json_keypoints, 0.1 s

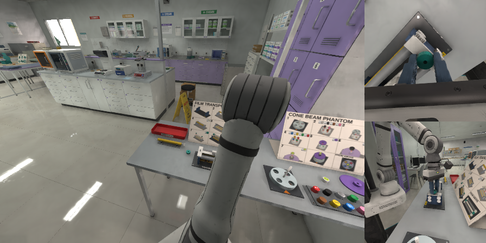R 256 -389 96, 0 0 -100, -100 -7 0, 26. Base. Camera 0 105 638, 72 -42 -55, -51 -86 0
{"arm": {"points": [255.4, -388.4, 216.2, 278.9, -387.1, 96.3, 232.6, -390.5, 96.1]}, "base": [0.0, 0.0, 0.000]}

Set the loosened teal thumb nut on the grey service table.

{"arm": {"points": [254.9, -388.3, 217.0, 275.6, -383.5, 97.1, 235.3, -393.7, 96.9]}}
